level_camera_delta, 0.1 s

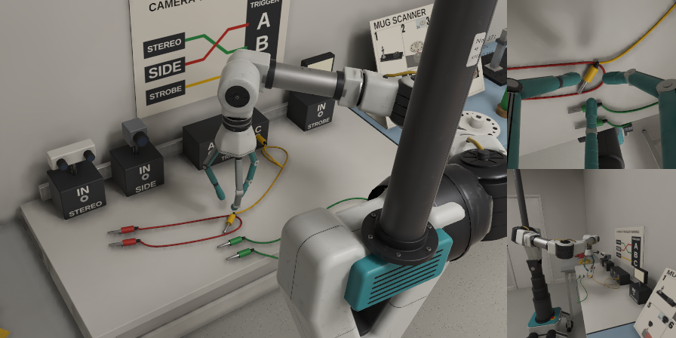R 16 924 998, 0 100 0, 96 0 -30, 32, tips 0 -22 200, 19 11 199, -20 11 199. Camera 995, 4 64 77, 100 -7 0

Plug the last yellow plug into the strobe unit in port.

R501504499500500500499t500501500i500500500m500501501
